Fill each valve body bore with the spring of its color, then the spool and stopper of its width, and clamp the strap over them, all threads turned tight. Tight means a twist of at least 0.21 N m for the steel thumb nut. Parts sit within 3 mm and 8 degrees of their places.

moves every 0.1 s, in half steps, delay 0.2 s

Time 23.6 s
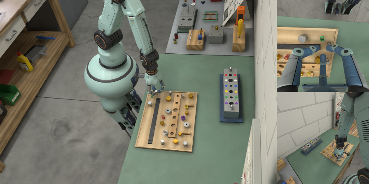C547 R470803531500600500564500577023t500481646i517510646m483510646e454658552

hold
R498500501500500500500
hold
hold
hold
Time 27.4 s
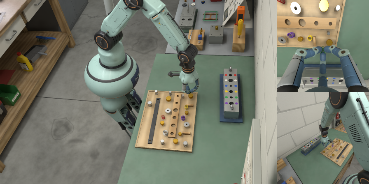C547 R524793516500600500564500577008t500488645i511506645m489506645e474672549

R606498473
R606500473
R604500473
R596502476
R583504478
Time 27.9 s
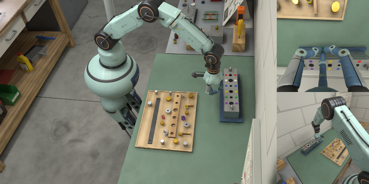C547 R553792508499600501564500577008t500488645i511506645m489506645e489690545

R559506484
R535506490
R518504495
hold
hold
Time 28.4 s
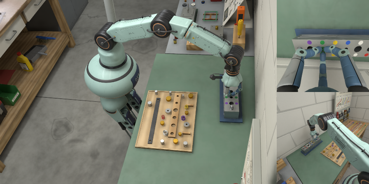C547 R569793503500600501564500577008t500488645i511506645m489506645e496706542

hold
hold
hold
R500500500498500501500
hold
hold
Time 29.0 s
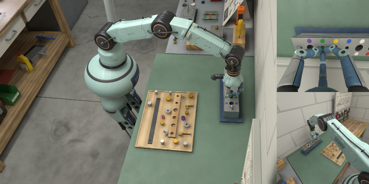C547 R570793503500600500564500577008t500488645i511506645m489506645e496706542

hold
R501504497
R503508496
R504510498
R502508499
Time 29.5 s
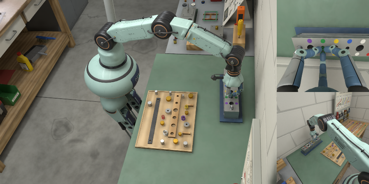C547 R570794503500600500564500577008t500488645i511506645m489506645e497707542

R500508500
R500506500
R500504500
hold
hold
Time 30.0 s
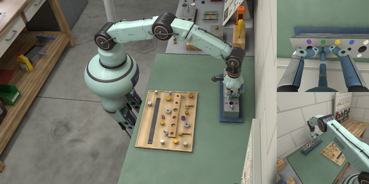C547 R570796503500600500564500577008t500488645i511506645m489506645e497708542

Rt500508496i490494494m510494494
Rt500503499i497498498m503498498
Rt500499500i501501500m499501500
Rt500497500i503501500m497502500
Rt500495500i504502500m496502500
hold
Rt500497500
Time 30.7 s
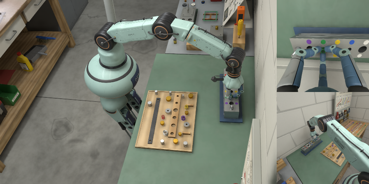C547 R570796503500600500564500577014t500486646i513507645m487508645e497708542

Rt500497501i502502501m498501501
Rm498501501
Ri502501501m498501501
Rt500499500
Ri501501500
R498498501
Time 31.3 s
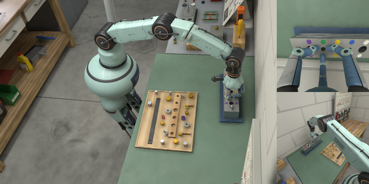C547 R570796503500600500564500577024t500480647i517510646m483510647e497708542

R490490499
R476482497
R446484493
R417492490
R402496487
R398502487
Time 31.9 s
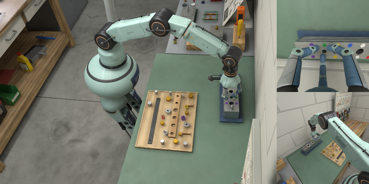C547 R562794502500600500564500577025t500480646i518510646m483510647e491695542

R398508484
R399512486
R399514486
R398514487
R402514487
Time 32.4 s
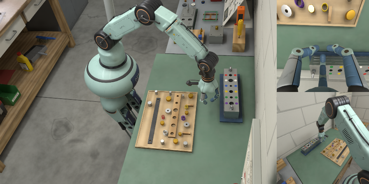C547 R534795498500600499564500577025t500480646i518510646m483510647e477680540

R400516488501500502500
R400516488
R399516486
R399514486500500500500
R402516487
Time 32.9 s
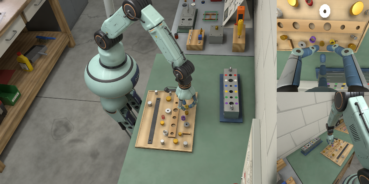C547 R507800495500600500564500577025t500480646i518510646m483510647e466672537

R412514488
R426512490501500502500
R449508494
R466506496
R486502499
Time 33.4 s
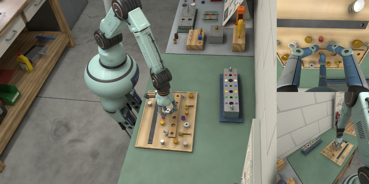C547 R484803492501600500564500577025t500480646i518510646m483510647e457669534

hold
R500500500
hold
hold
hold
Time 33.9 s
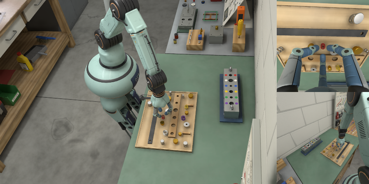C547 R481804492500600500564500577025t500480646i518510646m483510647e456669533

hold
R500506500
R500514500
R502522499
R502526499
R500522500
R500514500
